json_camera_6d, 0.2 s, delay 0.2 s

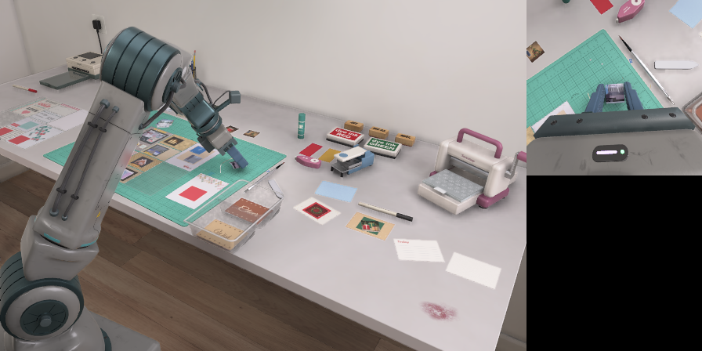R -59 -42 1173, 51 59 62, 40 48 -78, 34. Camera 602, 1 -86 -52
{"arm": {"position": [-0.059, -0.042, 1.173], "rotation": [0.763, -0.646, -0.008, 0.396, 0.478, -0.784], "gripper": 0.034}}

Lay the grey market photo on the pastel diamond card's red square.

{"arm": {"position": [-0.062, -0.052, 1.164], "rotation": [0.763, -0.646, -0.009, 0.396, 0.479, -0.784], "gripper": 0.034}}
